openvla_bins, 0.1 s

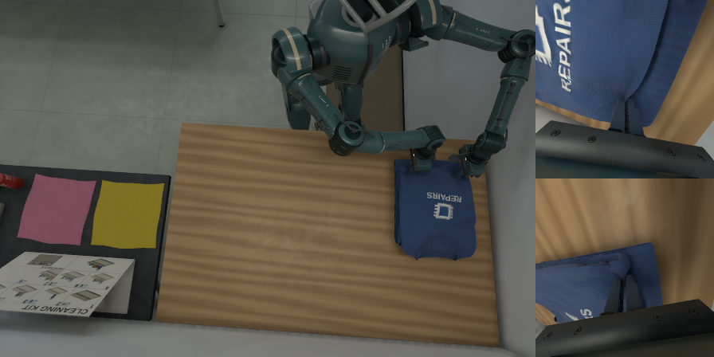R 540 -33 1203, 8 47 88, 8 -88 46, 7. L 715 -17 1205, 2 47 88, 7 -88 47, 3. Base. Camera 2018, -1 -22 -98

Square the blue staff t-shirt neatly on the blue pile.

128 126 126 125 128 128 10 129 126 127 125 128 128 12 128 128 128
